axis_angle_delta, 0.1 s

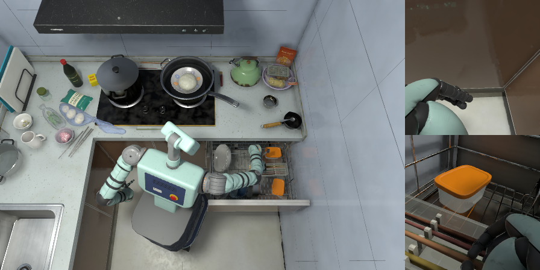R 502 -501 506, 31 -43 -85, -92 -36 -15, 0, tips 15 30 91, 15 47 92, 6 37 56. L 34 389 431, 79 7 -61, 48 -69 54, 81, tips 13 10 103, 18 -89 104, 3 -89 105. Base. Camera -247 -311 2390, 39 16 -91, 38 -92 0

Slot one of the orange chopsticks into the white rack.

right position: 0.0 0.0 0.0; gripper: 0.3; thumb: 0.0 -0.3 0.0; index: 0.0 0.3 0.0; middle: 0.0 0.0 0.0
left position: 0.0 0.0 0.0
base: 0.0 0.0 0.0
